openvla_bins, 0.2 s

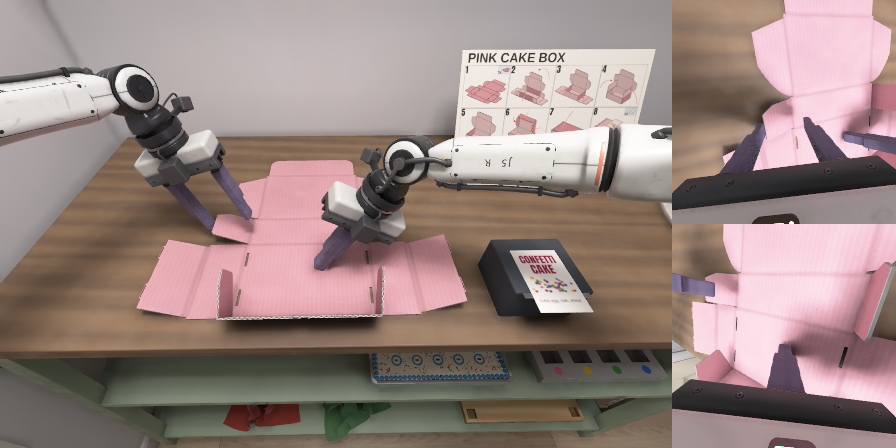R -27 71 580, -51 61 61, 86 33 38, 0. L -214 -14 609, 29 66 69, 96 -23 -19, 72. Base. Head 0 46. Camera 1342, 0 -70 -72

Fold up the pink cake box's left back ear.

128 128 128 128 128 128 1 141 118 118 129 138 116 109 128 128 128 128 128
